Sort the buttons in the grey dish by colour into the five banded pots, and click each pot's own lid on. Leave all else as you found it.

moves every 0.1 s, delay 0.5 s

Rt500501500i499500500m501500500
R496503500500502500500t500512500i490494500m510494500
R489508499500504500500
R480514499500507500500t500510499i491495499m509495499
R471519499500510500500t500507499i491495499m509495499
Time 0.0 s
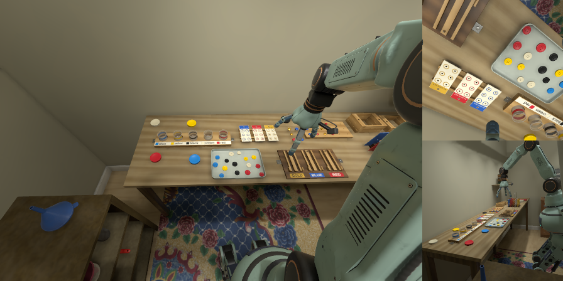C552 R583622351500600500401500488142t500418647i571541647m429541647e559515279

R463525499500513500500t500506500i490495500m510495500
R456530499500516500500t500505500i490494500m510494500
R453532498500517500500t500506500i489494500m511494500
R452533498501518501500t500507500i490494500m510494500
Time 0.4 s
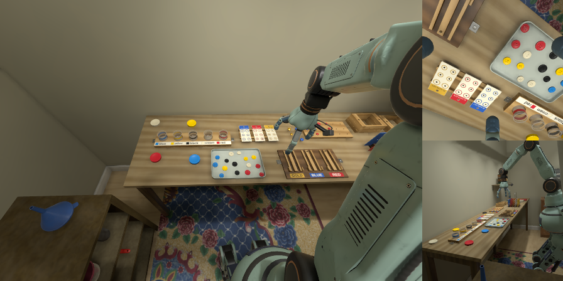C552 R580623350500600500400500491128t500428647i562536647m438536647e559515280

R452532498501518501500t500508500i490494500m510494500
R453532498500517501500t500509500i490494500m510494500
R458528499500515501500t500509500i490494500m510494500
R465524499500512501500t500509500i490494500m510494500
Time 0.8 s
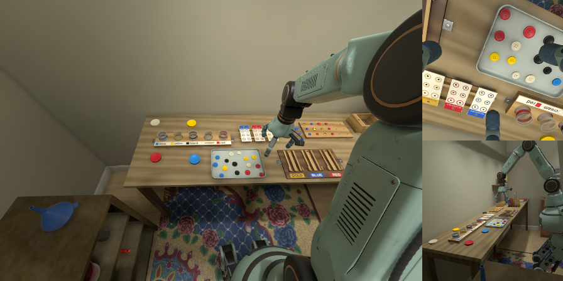C552 R563635350501600499401501514103t500437647i550529647m450529647e555516283

R475517499500508500500t500511500i490494500m510494500
R483512499t500512500i494497500m506497500
R490506500t500512500i496497500m504497500
R496503500501500501500t500512500i497498500m503498500
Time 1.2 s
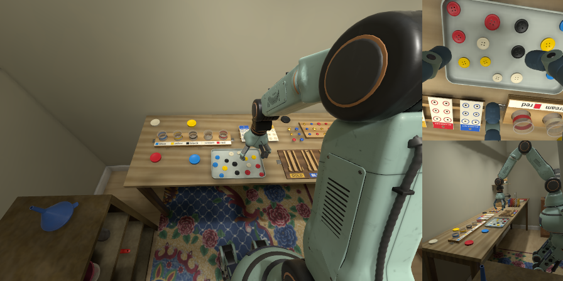C552 R545648349501600500407501536080t500446646i539523647m461523647e548521290

Rt500503499i493496498m507496498
Rt500513495i480488491m520488491
Rt500506499i494497498m506497498
R500505501t500501502i506503503m494503503
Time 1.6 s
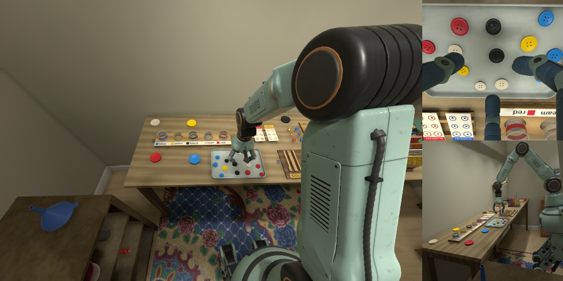C552 R533656348501600499412501547054t500459647i528516647m472516647e542525295

R500512503
R500520506
R499527507
R499530507i501501500m499501500
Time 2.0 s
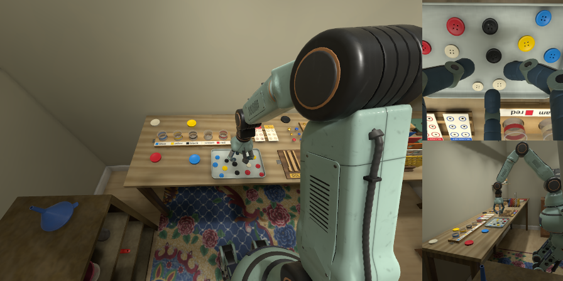C552 R532657349500600500412500547032t500471645i519511644m481511644e542525296

R499531507
R500527506500500500500
R500523504
R500516502
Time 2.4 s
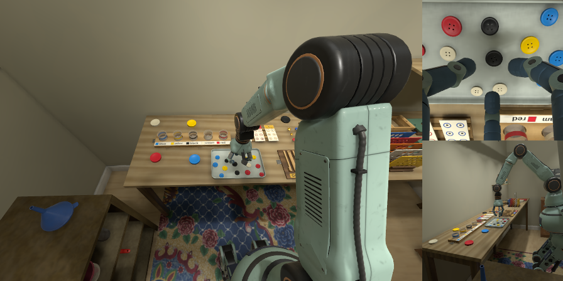C552 R532662350500600500412500547039t500472647i524513647m476513647e541528300

R500510500
R500506500
hold
hold
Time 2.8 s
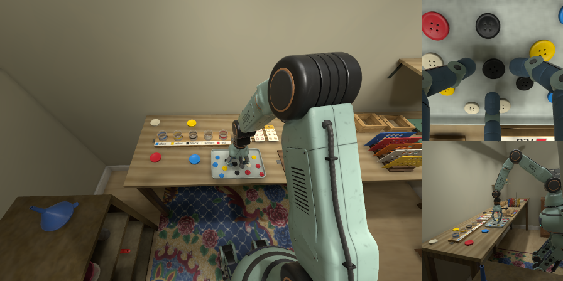C552 R531674353500600500412500547041t500472647i525514647m475514647e540537308

R500503500t500505500i496498500m504498500
R500502500
R500501500t500506500i496498500m504498500
Rt500505500i496498500m504498500
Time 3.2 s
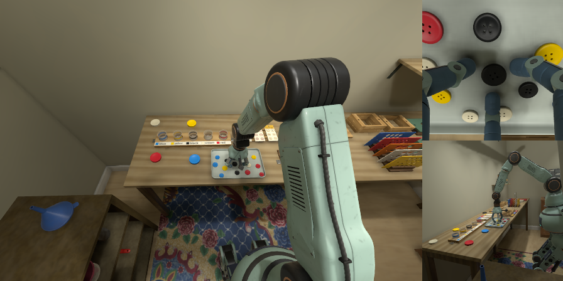C552 R531679354500600500412500547041t500472647i525514646m475514646e539541311

Rt500505500i496498500m504498500
Rt500505500i496498500m504497500
Rt500505500i496498500m504497500
Rt500505500i496498500m504497500
Rt500501499i499499499m501499499
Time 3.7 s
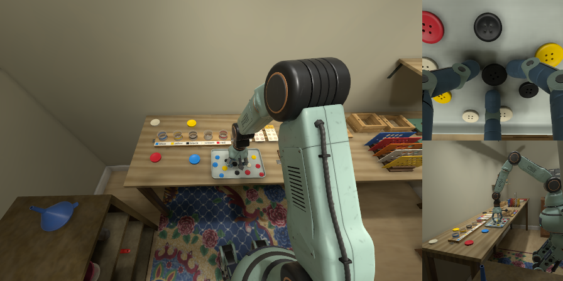C552 R531679353500600500412500547032t500477647i521512646m479512646e539540311

Rt500504497i495497497m505497497
Rt500506497i493496496m507496496
Rt500505498i494496497
R500496499
R499489499t500502499i495497498m505498498
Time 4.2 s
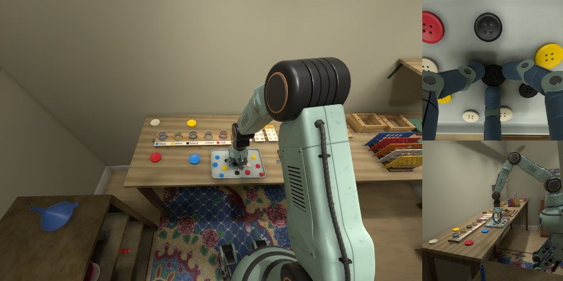C552 R531678353500600500412500547022t500482647i517510647m483510647e539540311

R498478501t500504499i494497498m506497498
R495470504t500505498i494497497m506496497
R485466511i493496496m507496496
R473468520501500501500
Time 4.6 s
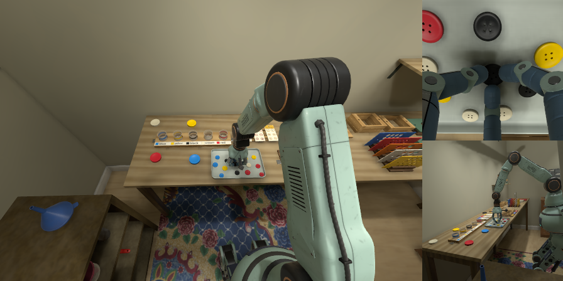C552 R531678353500600500412500547014t500486645i514508645m486508645e539540311

R462479528
R455491533501500501500
R452499535
R452500535502500501500
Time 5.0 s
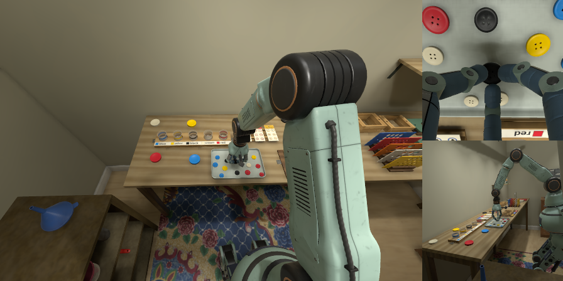C552 R530670354500600500412500547014t500485645i513508645m487508645e540535306

R452500535
R451500535502500501500
R452501535502500501500
R454501534
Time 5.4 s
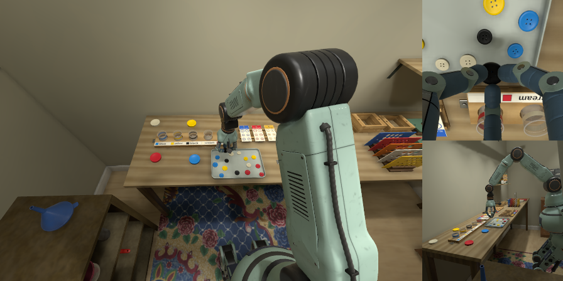C552 R515661365499600501412499547014t500485645i513507645m487507645e534536306

R461502529502500501500
R469504523
R479507516
R489509509
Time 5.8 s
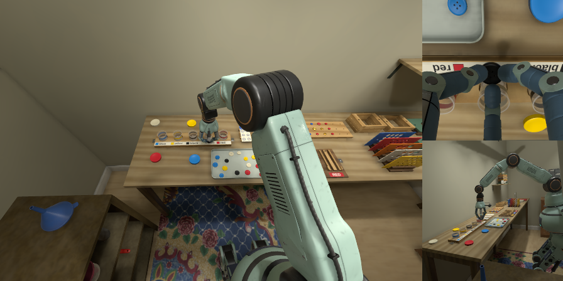C552 R494660380499600503412498547014t500485645i513507645m487507645e523549313

R495506504
hold
R500500500501500501500
hold
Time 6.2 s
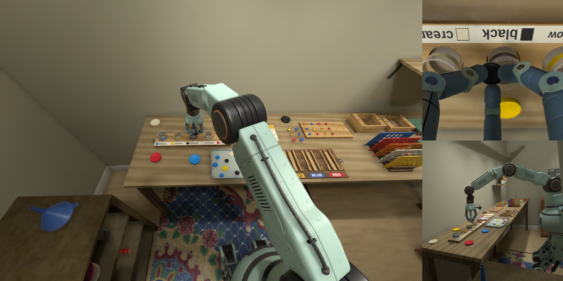C552 R478661392498600504412497547014t500485645i513507645m487507645e514567318

hold
R500499500i493496497
R500498500t500502498i497498498m503498498
Rt500495500i503502500m496502500
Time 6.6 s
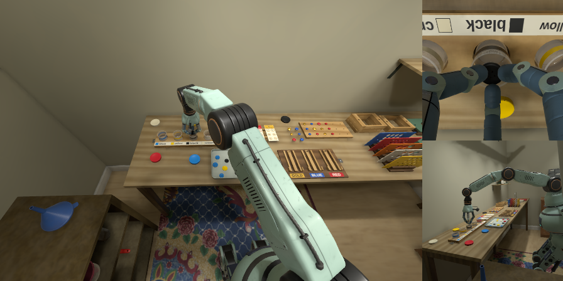C552 R474664395498600505412496547014t500485645i513507645m487507645e513573319

Rt500490501i508505502m492505502
Rt500490502i509506502m491505502
R501500500i506504502
R506497495499498500500
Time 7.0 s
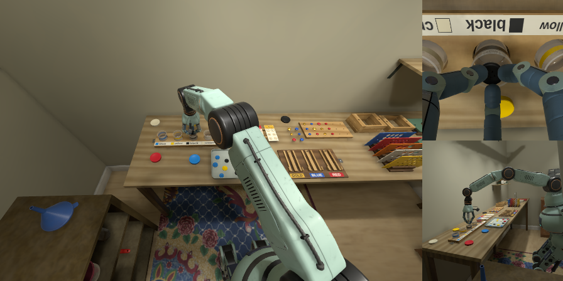C552 R474664395497600506412495547014t500485645i513507645m487507645e513572319

R513494488499495499500
R522495480499492499500
R531497472499490499500
R540498465499487499500
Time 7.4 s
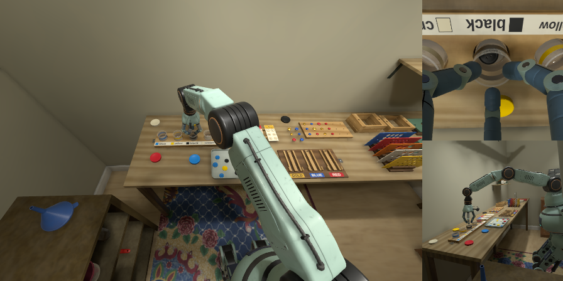C552 R474664395497600506412495547029t500477646i519511646m481511646e513571319

R545500460498485498500
R545505458497484498500
R543511460497485498500
R534519469498487498500
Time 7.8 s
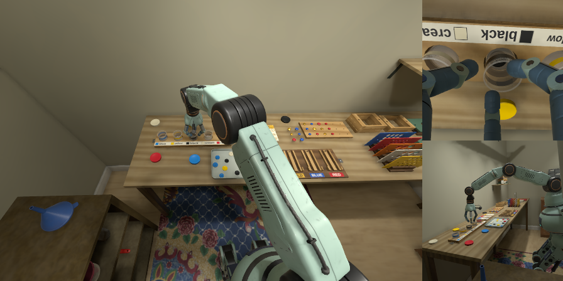C552 R479662390498600504409496541034t500475647i522513647m478512646e516563317

R522524480498490499500
R512524489498494499500
R505518495
R501509499
